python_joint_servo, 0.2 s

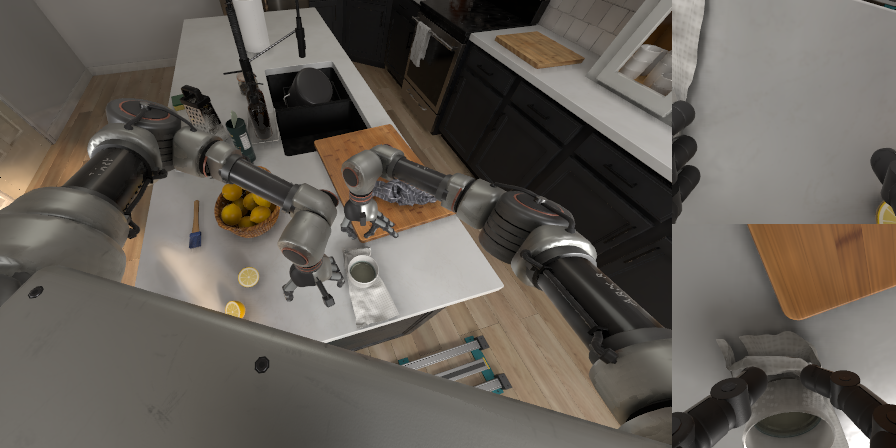R joints 67 -1 -88 56 -107 88 -50, 518 47 79, -14 -10 -98, 32 -95 6, 20, tips 0 -20 145, 23 100 131, 0 18 146, -23 102 129. L joints 79 33 -110 125 -113 75 -132, 316 129 114, 0 0 -100, -65 76 0, 111, tips 0 66 145, 23 -63 147, 0 -63 147, -23 -63 147. Torso joints 918. Base. Head 15 56. Camera 119 18 722, 54 14 -83, 26 -97 0
right.servo_j([1.171, -0.018, -1.542, 0.980, -1.862, 1.542, -0.870])
right.gripper.move(0.020)
right.move_thumb(0.000, -0.020, 0.145)
right.move_index(0.023, 0.100, 0.131)
right.move_middle(0.000, 0.018, 0.146)
right.move_ring(-0.023, 0.102, 0.129)
left.servo_j([1.376, 0.568, -1.925, 2.180, -1.980, 1.305, -2.311])
left.gripper.move(0.111)
left.move_thumb(0.000, 0.066, 0.145)
left.move_index(0.023, -0.063, 0.147)
left.move_middle(0.000, -0.063, 0.147)
left.move_ring(-0.023, -0.063, 0.147)
torso.move(0.918)
base.move(0.000, 0.000, 0.000)
head.move(0.260, 0.979)

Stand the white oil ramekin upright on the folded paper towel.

right.servo_j([1.166, -0.079, -1.574, 0.953, -1.879, 1.537, -0.965])
right.gripper.move(0.021)
right.move_index(0.023, 0.104, 0.128)
left.servo_j([1.376, 0.566, -1.925, 2.179, -1.979, 1.306, -2.311])
left.gripper.move(0.112)
left.move_middle(0.000, -0.064, 0.147)
